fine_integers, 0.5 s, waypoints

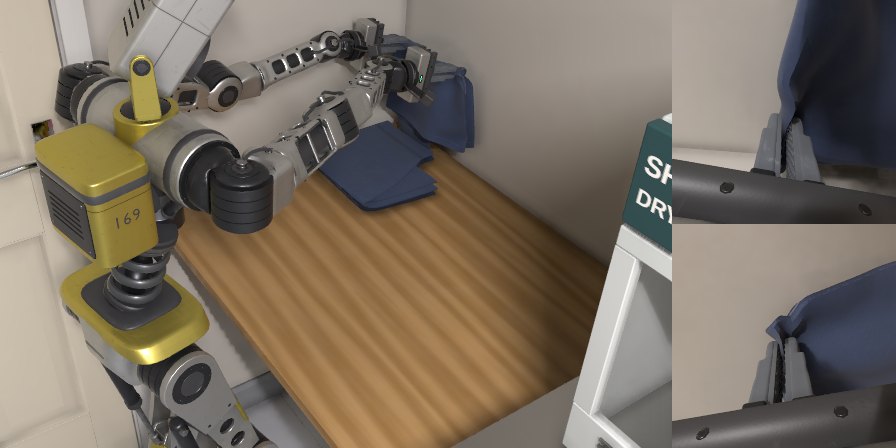R 788 -30 1087, 97 -15 -20, -20 4 -98, 5. L 823 143 1087, 95 -25 -17, -16 3 -99, 7. Base. Camera -567 -1034 1900, 57 57 -60, 71 -70 1
78849,-3015,108722,-12620,14869,-11978,506,82345,14288,108692,-11944,15269,-12999,688,0,0,0

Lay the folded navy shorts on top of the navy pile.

73763,-1943,104839,-11760,16239,-13440,0,77117,15409,104808,-11787,15086,-13103,642,-10,1,0
